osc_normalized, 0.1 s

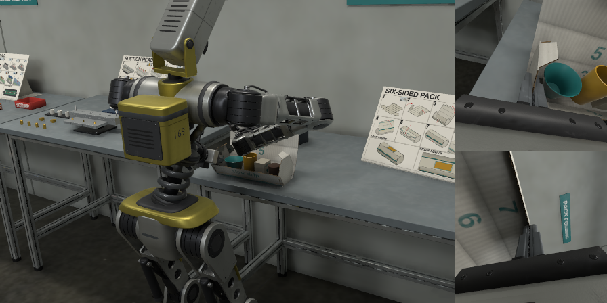R 503 -44 1019, 98 1 21, -21 0 98, 1. L 410 137 856, 88 1 -47, 1 -100 0, 1. Base. Camera -1103 -960 1545, 77 54 -33, 55 -83 -6

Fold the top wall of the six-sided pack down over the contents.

[-0.137, -0.004, -0.015, 0.000, 0.000, 0.000, 0.98, 0.000, 0.000, 0.000, 0.000, 0.000, 0.000, 0.99, 0.000, 0.000, 0.000]
